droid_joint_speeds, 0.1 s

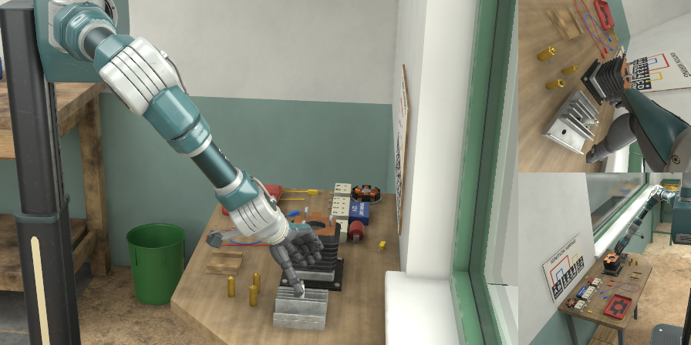R joints 85 61 -140 85 22 20 9, 510 -305 89, 47 -5 -88, 13 99 1, 96, tips 15 -12 123, 21 106 124, 4 106 125, -13 106 121, -28 105 102. Torso joints 876. Base. Camera 475 -1678 829, -3 93 -36, 100 4 0

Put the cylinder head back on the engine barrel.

[-0.19, -0.10, 0.08, -0.20, 0.00, 0.11, -0.07, 0.06, 0.000, 0.061, 0.005, 0.000, -0.065, 0.005, 0.000, -0.041, 0.000, 0.000, -0.041, 0.000, -0.001, -0.039, 0.021, 0.000, 0.000, 0.000, 0.00]
